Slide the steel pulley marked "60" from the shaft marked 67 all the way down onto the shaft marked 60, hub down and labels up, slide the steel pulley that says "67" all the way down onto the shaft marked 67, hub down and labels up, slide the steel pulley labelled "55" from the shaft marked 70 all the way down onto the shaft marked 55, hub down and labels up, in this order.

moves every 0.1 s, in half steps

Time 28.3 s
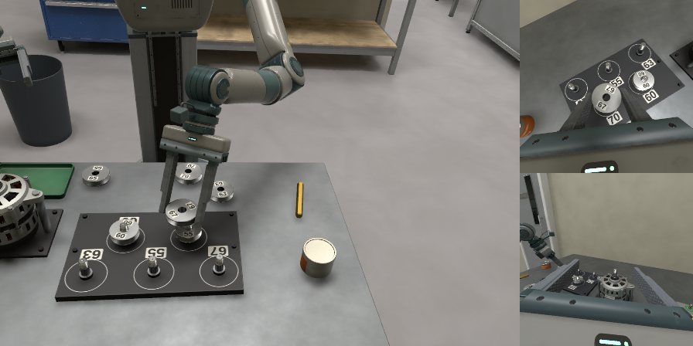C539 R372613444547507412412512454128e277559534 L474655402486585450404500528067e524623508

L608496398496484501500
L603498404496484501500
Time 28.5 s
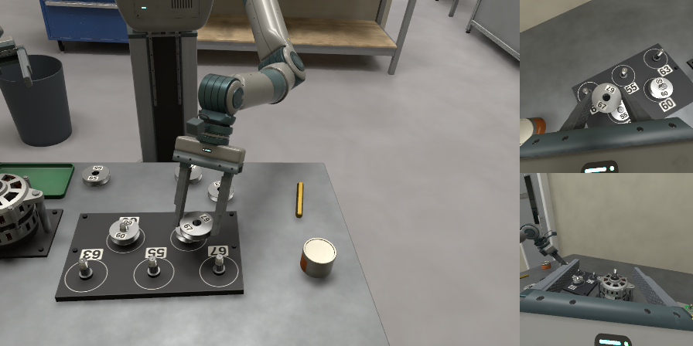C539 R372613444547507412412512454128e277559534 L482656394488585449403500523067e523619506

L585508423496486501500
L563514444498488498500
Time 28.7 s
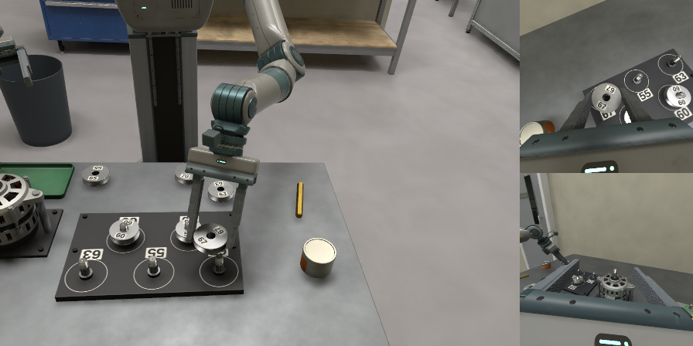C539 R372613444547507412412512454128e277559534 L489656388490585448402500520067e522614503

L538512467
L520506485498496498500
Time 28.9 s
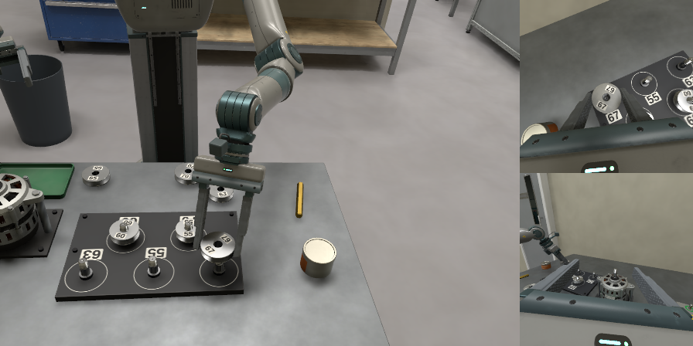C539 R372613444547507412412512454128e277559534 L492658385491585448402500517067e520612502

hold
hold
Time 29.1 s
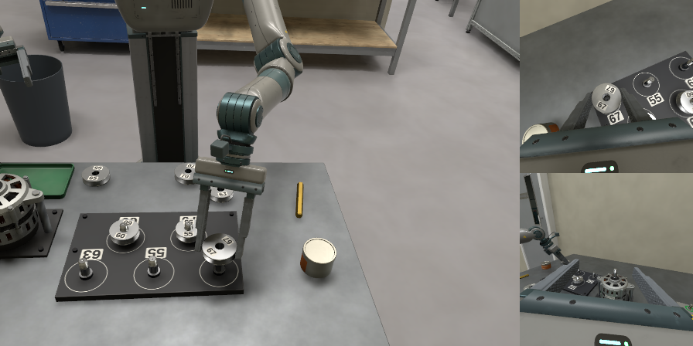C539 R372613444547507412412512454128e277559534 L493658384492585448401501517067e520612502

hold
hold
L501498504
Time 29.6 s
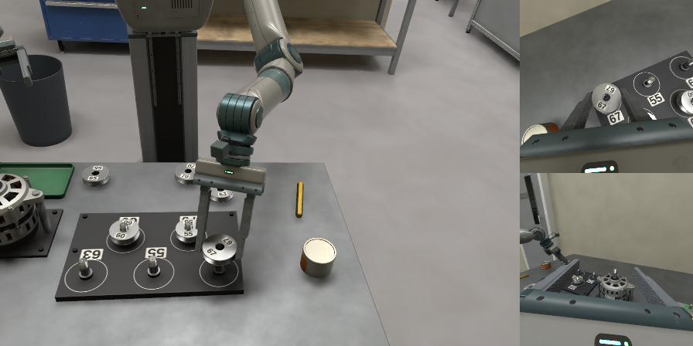C539 R372613444547507412412512454128e277559534 L493659384492585447401501517067e520612502

L500506502
L501508504
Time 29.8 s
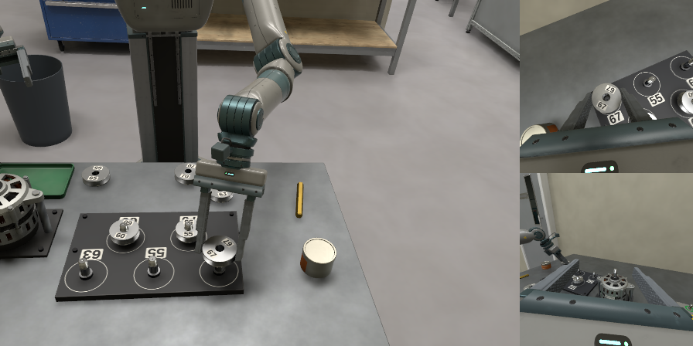C539 R372613444547507412412512454128e277559534 L493660384491585448401500517067e520612502

L501510504
L501510504
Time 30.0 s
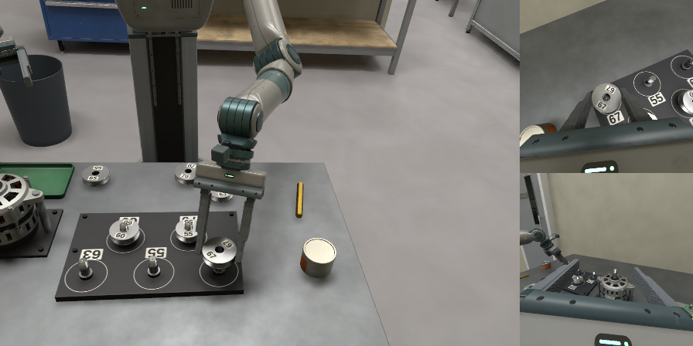C539 R372613444547507412412512454128e277559534 L493661384491585448401500517067e520613502

L502510504
L501510504
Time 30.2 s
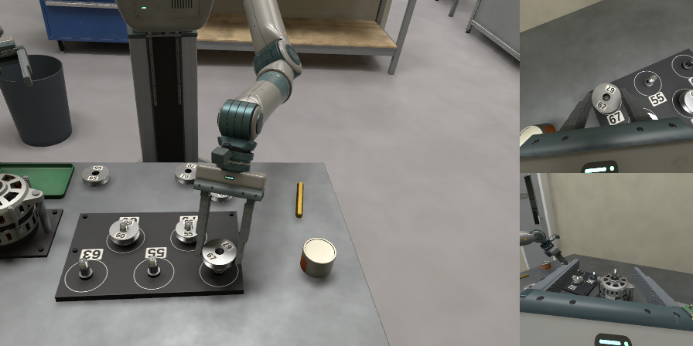C539 R372613444547507412412512454128e277559534 L493662384491585448401500517067e520613502

L501512504
L501512504
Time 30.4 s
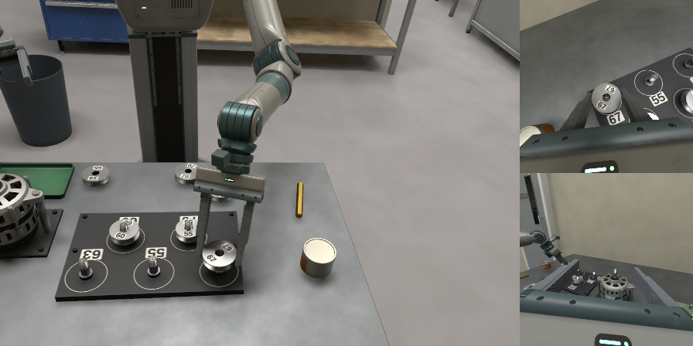C539 R372613444547507412412512454128e277559534 L493663384491585448401500517067e519613502

L501512504
L501510504
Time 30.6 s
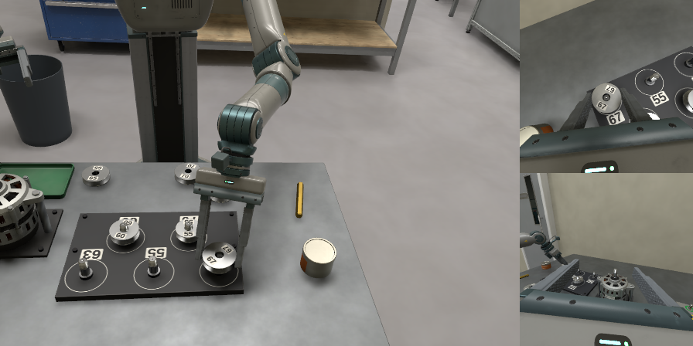C539 R372613444547507412412512454128e277559534 L493665384491585448401500517067e519614502

L501510504
L500512502
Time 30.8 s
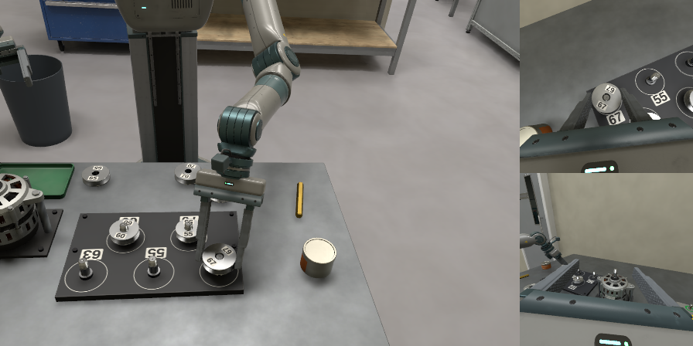C539 R372613444547507412412512454128e277559534 L493666384491585448401500517067e519614502

L500512502
L501512504
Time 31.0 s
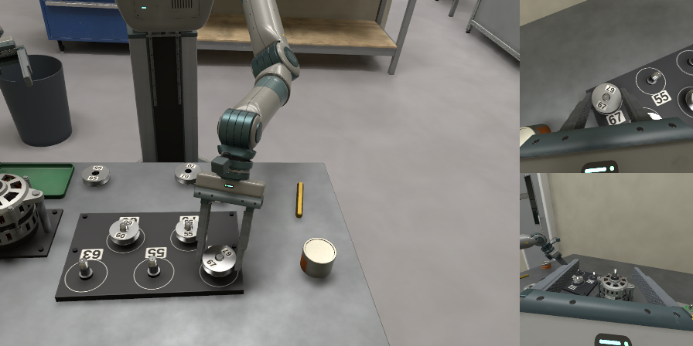C539 R372613444547507412412512454128e277559534 L493667384491585448401500517067e519615502

L501512504
L500512502
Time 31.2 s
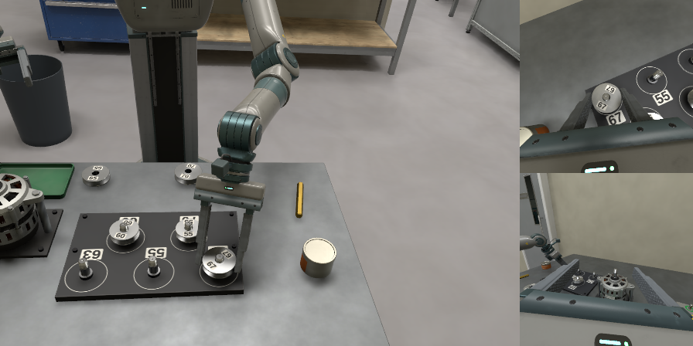C539 R372613444547507412412512454128e277559534 L493669384491585448401500517067e518615503

L500508502
L500504502
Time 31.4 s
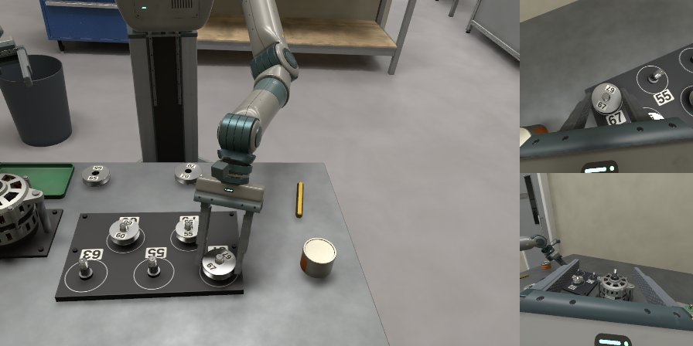C539 R372613444547507412412512454128e277559534 L493669384491585448401500517067e518616503

hold
hold
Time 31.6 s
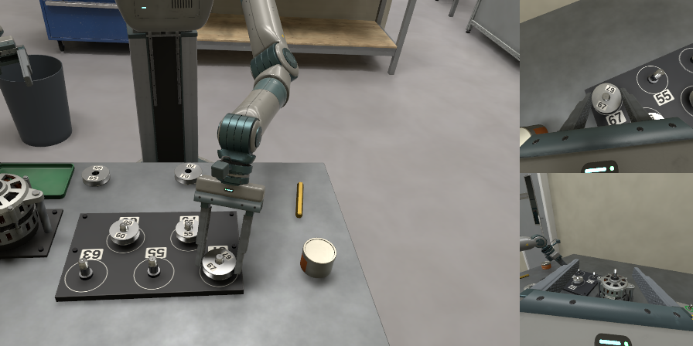C539 R372613444547507412412512454128e277559534 L493669384491585448401500517067e518616503

L501500504500502500518
L500500502500500500500
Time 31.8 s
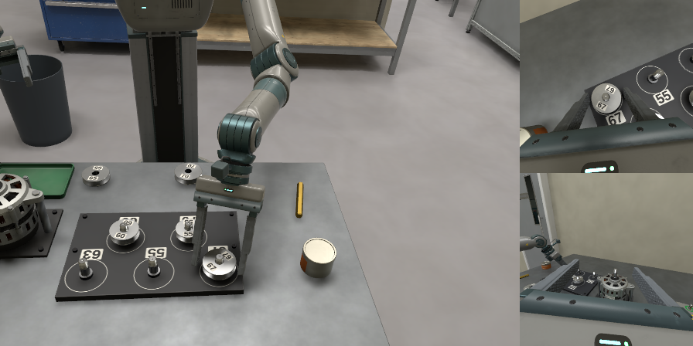C539 R372613444547507412412512454128e277559534 L493669384491585448402500518085e518616503

hold
L502496504
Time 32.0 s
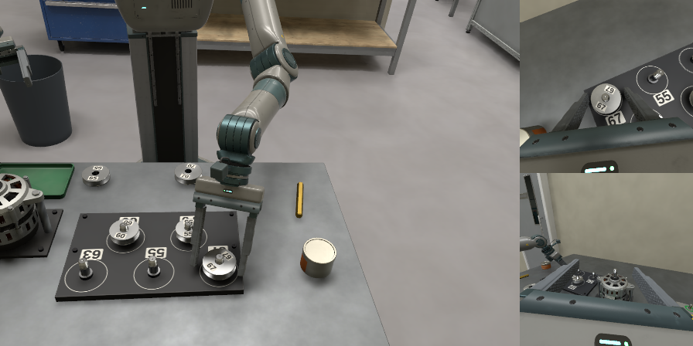C539 R371613444547507412412512454128e277559534 L492670384491585448402500517085e518616503

hold
L502494504e490502499
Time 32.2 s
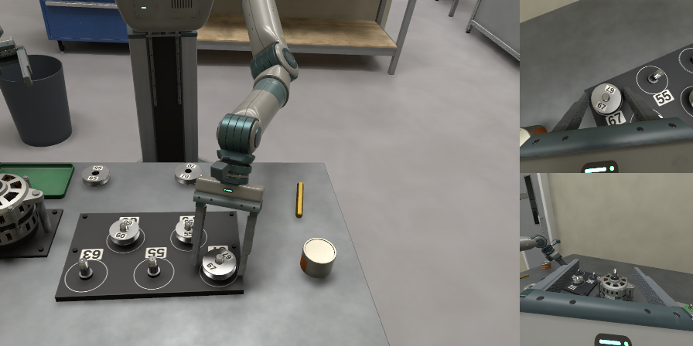C539 R372613444547507412412512454128e277559534 L493669384491585448401500517085e518616503

L502492504
L501476504
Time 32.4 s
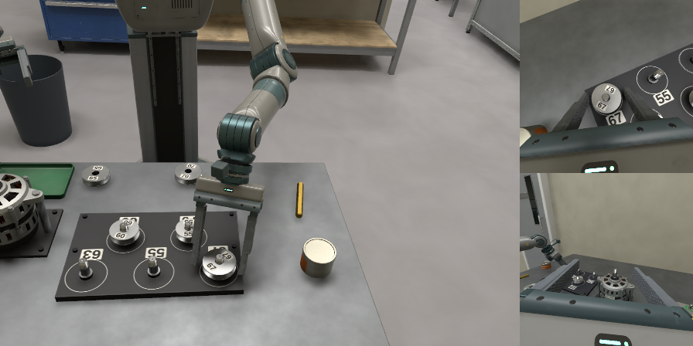C539 R372613444547507412412512454128e277559534 L493669384491585448401500517085e517616503

L499456506
L490432517498502500500
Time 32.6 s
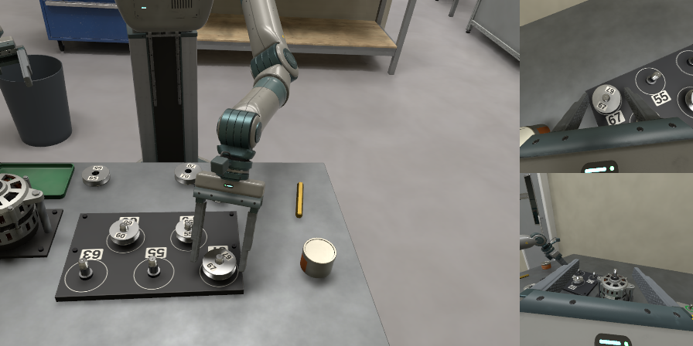C539 R372613444547507412412512454128e277559534 L493665384491585448401500517085e518616503

L476422533498506500500
L455434558498508500500
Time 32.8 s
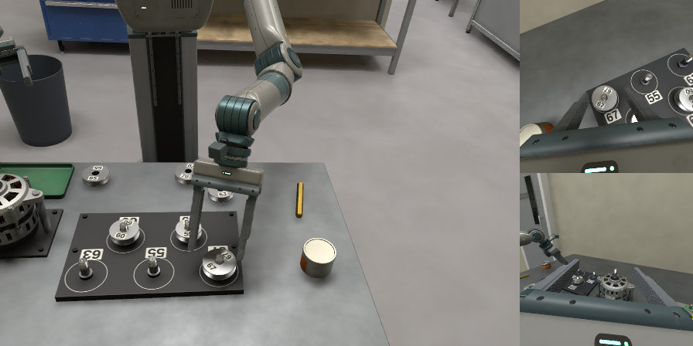C539 R372613444547507412412512453128e277559534 L490659387490584447402500519085e521615503

L438458580500510500500
L427482594500512500500
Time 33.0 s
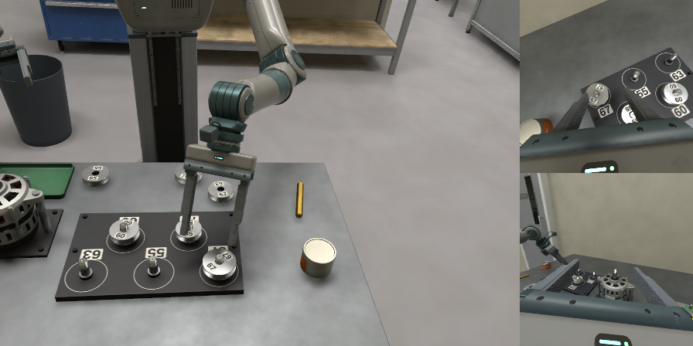C539 R372613444547507412412512453128e277559534 L485656393489584447402501521085e524618505

L427498594500512502500
L439510578500510502500e506550530
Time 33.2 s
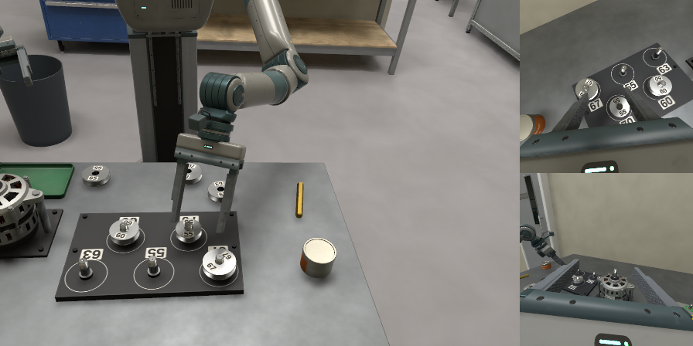C539 R372613444547507412412512454128e277559534 L479656400487584447403501524085e526622508

L455520558500508502500
L474518536
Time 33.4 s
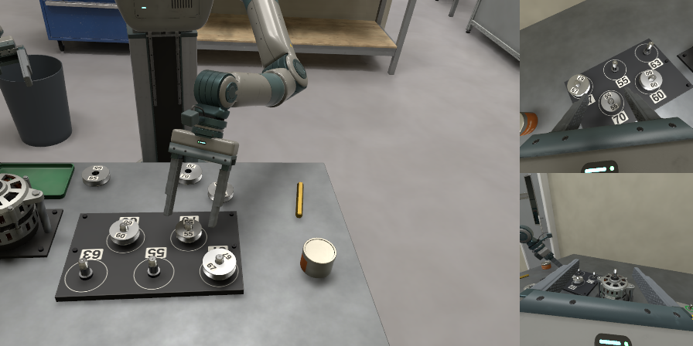C539 R372613444547507412412512454128e277559534 L476657405486584447403500526085e526626510

hold
L495504509
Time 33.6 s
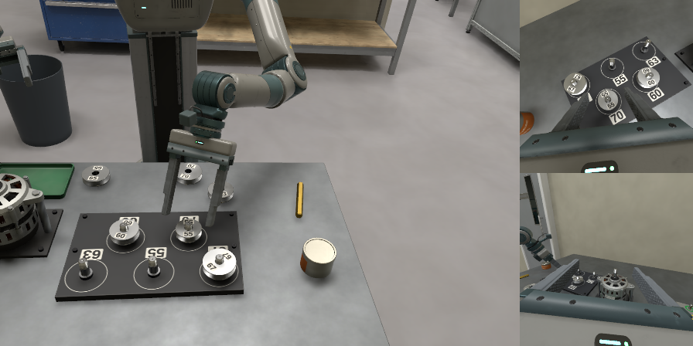C539 R372613444547507412412512454128e277559534 L475658406485584447404500527085e526627511

hold
hold
hold
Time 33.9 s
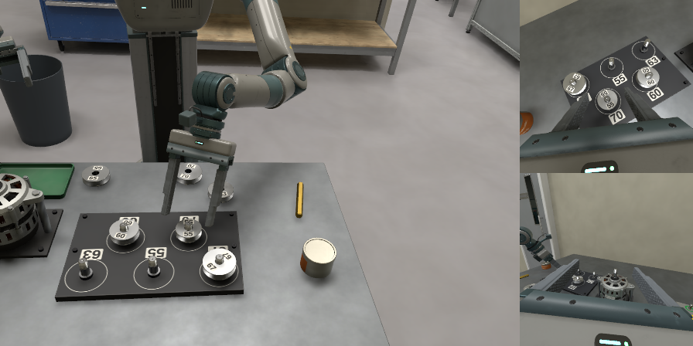C539 R372613444547507412412512454128e277559534 L475659406485584447404500527085e526627511

L502518502
L502540502
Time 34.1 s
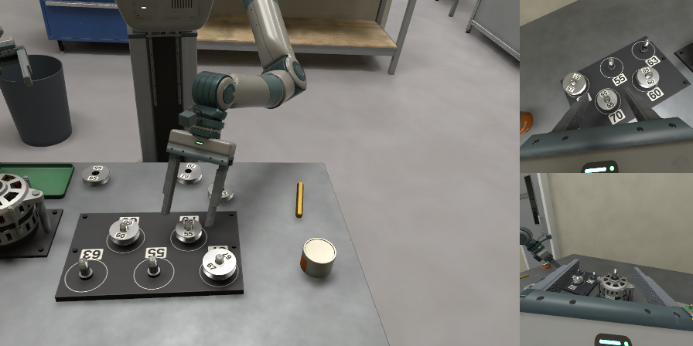C539 R372613444547507412412512454128e277559534 L475659406485584447404500527085e526628511

L502550504
L502548504
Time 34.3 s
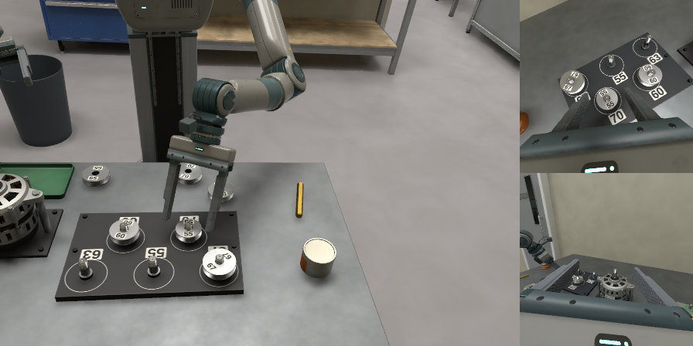C539 R372613444547507412412512454128e277559534 L475663406485584448404500527085e526629512

L502542504
L502536502
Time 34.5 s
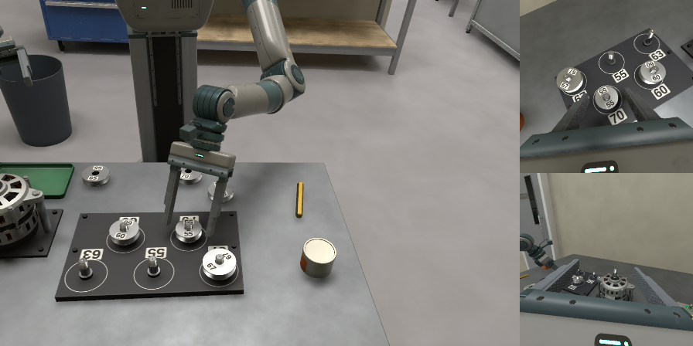C539 R372613444547507412412512454128e277559534 L475667406485584448404500527085e525631513

L500524502
hold
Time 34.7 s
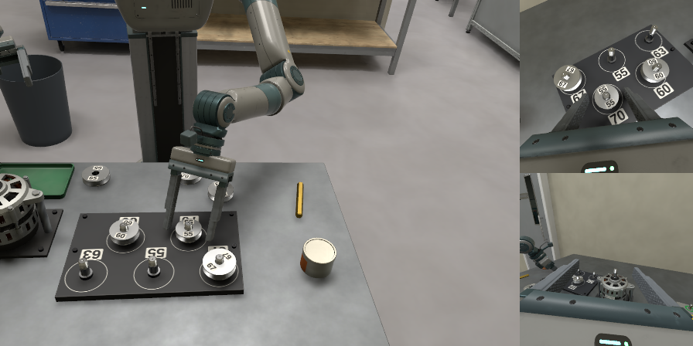C539 R372613444547507412412512454128e277559534 L475670406485584448404500527085e525632514

hold
hold
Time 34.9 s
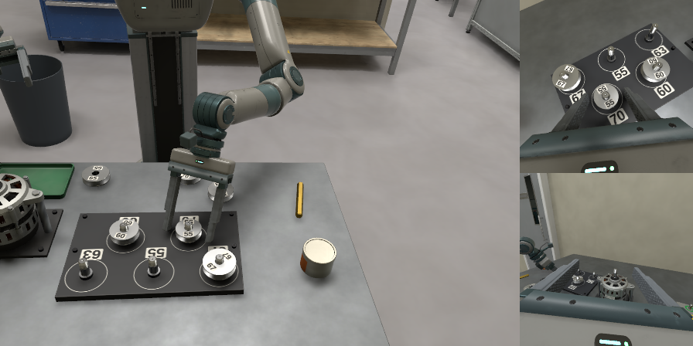C539 R372613444547507412412512454128e277559534 L475671406485584448404500527085e525632514

hold
L502498502500500498460
L502496502500500498460
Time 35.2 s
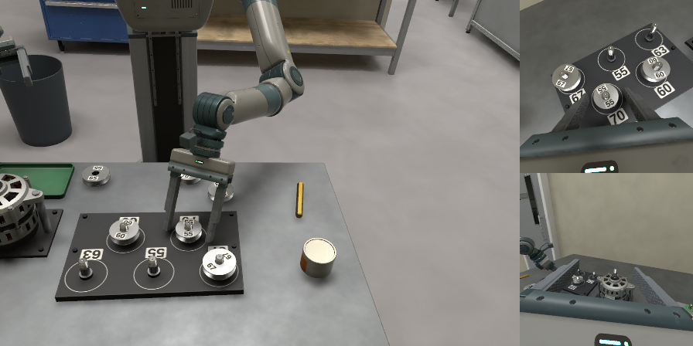C539 R372613444547507412412512454128e277559534 L475671406485584448404500527085e525632514

L502496502500500500460
hold
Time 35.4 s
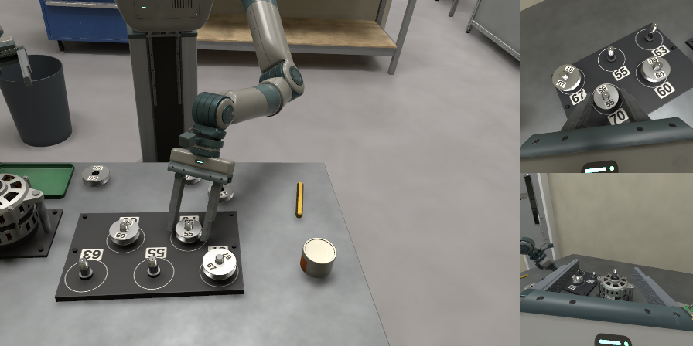C539 R372613444547507412412512454128e277559534 L475670406486584448404500527054e525632514

L502498504500500500460
L501498504500500500490
L500496502500500500490
L500482502500500500490
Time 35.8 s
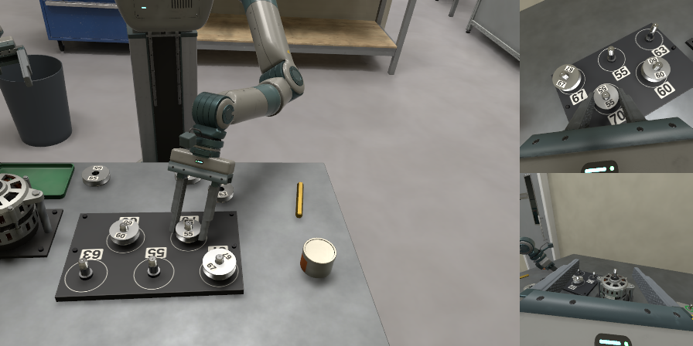C539 R372613444547507412412512454128e277559534 L475670406486584448404500527055e525632514

L500466502
L500450502
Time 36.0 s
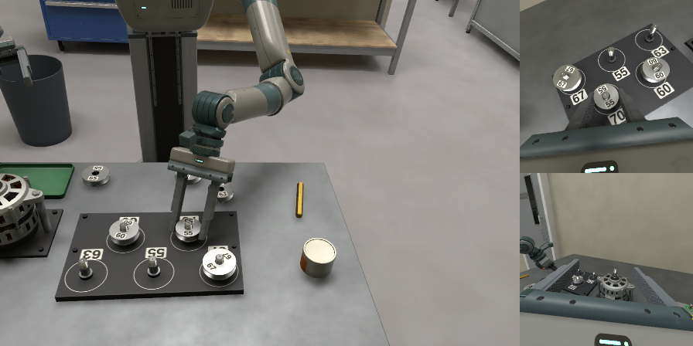C539 R372613444547507412412512454128e277559534 L475669406486584448404500527055e525631514

L500442502
L495434493
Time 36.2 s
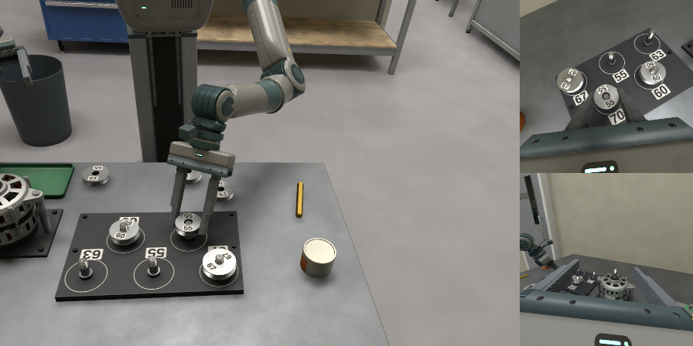C539 R372613444547507412412512454128e277559534 L475665406486584448404501527055e526630513

L487432477
L469440445498504500500
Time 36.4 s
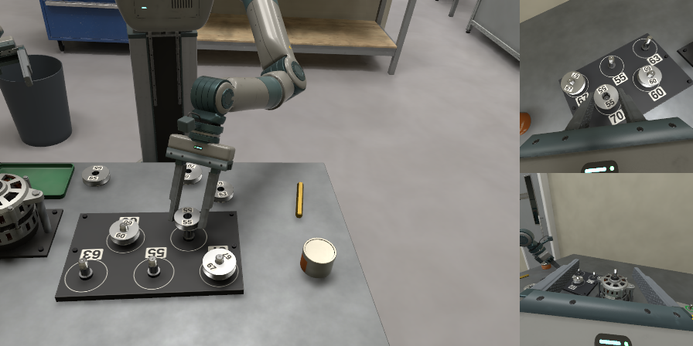C539 R372613444547507412412512454128e277559534 L474660405486584448404500527055e525626510

L453460415
L441480399498506500500
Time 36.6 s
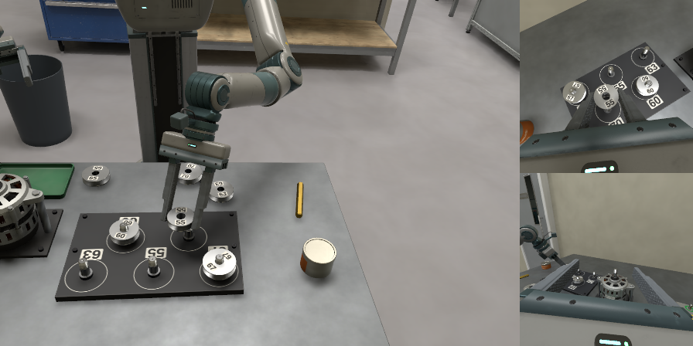C539 R372613444547507412412512454128e277559534 L471656398485584448404500528055e520621506

L439494397
L451510415498504500500
